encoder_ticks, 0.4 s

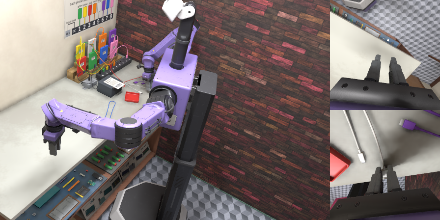R joints 24 113 106 125 74 57 17, 210 -464 33, -19 6 -98, -32 -95 0, 15. L joints 150 73 20 107 -52 -91 50, 451 419 200, 0 0 -100, 0 100 0, 24. Torso joints 823. Base. Camera 5 1332 1215, 3 -80 -59, -97 -17 18
2324,3330,3254,3471,2895,2694,2245,15,3758,2883,2277,3269,1455,1018,2615,24,823,0,0,2048

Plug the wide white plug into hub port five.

2469,3525,3112,3446,3074,2428,2054,0,3757,2882,2278,3270,1454,1019,2615,24,823,0,0,2048
